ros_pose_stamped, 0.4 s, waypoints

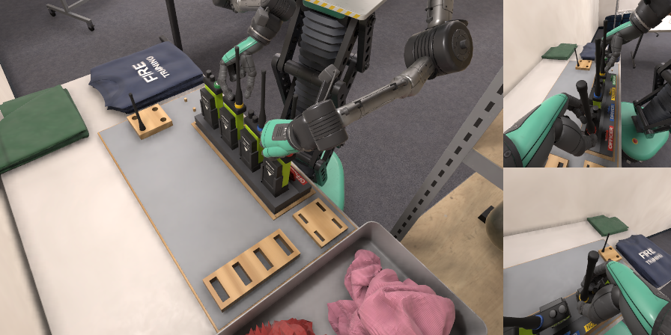R 387 -4 232, 33 35 -87, 47 -86 -17, 26, tips 15 26 124, 24 66 125, 6 68 125, -10 40 60, -21 39 54. L 447 189 230, -48 0 -88, -29 95 15, 27, tips 14 -26 124, 24 -67 125, 5 -67 125, -10 -41 60, -22 -41 55. Base. Camera 888 441 786, -48 -39 -79, -63 78 0
right_pose: {position: {x: 0.3871, y: -0.0043, z: 0.2319}, orientation: {x: -0.943, y: -0.220, z: -0.210, w: 0.138}}
right_gripper: {position: 0.0263}
right_thumb: {thumb_x: 0.0147, thumb_y: 0.0258, thumb_z: 0.1241}
right_index: {index_x: 0.0240, index_y: 0.0665, index_z: 0.1254}
right_middle: {middle_x: 0.0061, middle_y: 0.0678, middle_z: 0.1255}
right_ring: {ring_x: -0.0097, ring_y: 0.0399, ring_z: 0.0600}
right_little: {little_x: -0.0213, little_y: 0.0392, little_z: 0.0538}
left_pose: {position: {x: 0.4469, y: 0.1893, z: 0.2301}, orientation: {x: 0.160, y: -0.956, z: -0.040, w: 0.244}}
left_gripper: {position: 0.0265}
left_thumb: {thumb_x: 0.0143, thumb_y: -0.0255, thumb_z: 0.1242}
left_index: {index_x: 0.0237, index_y: -0.0673, index_z: 0.1252}
left_middle: {middle_x: 0.0054, middle_y: -0.0667, middle_z: 0.1253}
left_ring: {ring_x: -0.0102, ring_y: -0.0405, ring_z: 0.0603}
left_little: {little_x: -0.0221, little_y: -0.0406, little_z: 0.0546}
base: {forward: 0.0000, left: 0.0000, turn_left: 0.000}

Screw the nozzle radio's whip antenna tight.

right_pose: {position: {x: 0.3876, y: -0.0053, z: 0.2297}, orientation: {x: -0.855, y: -0.453, z: -0.164, w: 0.192}}
right_thumb: {thumb_x: 0.0148, thumb_y: 0.0256, thumb_z: 0.1241}
right_index: {index_x: 0.0240, index_y: 0.0669, index_z: 0.1255}
right_middle: {middle_x: 0.0060, middle_y: 0.0673, middle_z: 0.1255}
right_ring: {ring_x: -0.0097, ring_y: 0.0402, ring_z: 0.0653}
right_little: {little_x: -0.0213, little_y: 0.0393, little_z: 0.0584}
left_pose: {position: {x: 0.4465, y: 0.1916, z: 0.2295}, orientation: {x: 0.361, y: -0.899, z: 0.009, w: 0.249}}
left_gripper: {position: 0.0262}
left_thumb: {thumb_x: 0.0152, thumb_y: -0.0263, thumb_z: 0.1243}
left_middle: {middle_x: 0.0061, middle_y: -0.0672, middle_z: 0.1253}
left_ring: {ring_x: -0.0102, ring_y: -0.0400, ring_z: 0.0655}
left_little: {little_x: -0.0211, little_y: -0.0400, little_z: 0.0577}
base: {forward: 0.0001, left: -0.0001, turn_left: 0.000}
